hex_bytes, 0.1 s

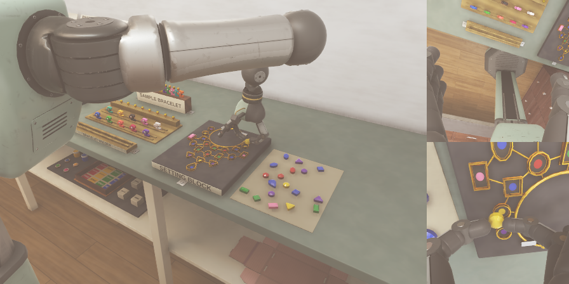R 101 539 877, -5 100 4, -83 -6 55, 12, tips 0 -17 129, 23 89 140, 0 12 131, -23 89 140. L -375 94 1040, 0 100 0, 94 0 -33, 126, tips 0 76 145, 23 -74 147, 0 -74 147, -23 -74 147. Base. Camera 589, -1 53 85, 100 1 0

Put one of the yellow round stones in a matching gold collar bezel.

7EF81A81C8007F780CFFF800800800800800800800800800800800800800800800800800800000800800800800800800800800800800800800800800800
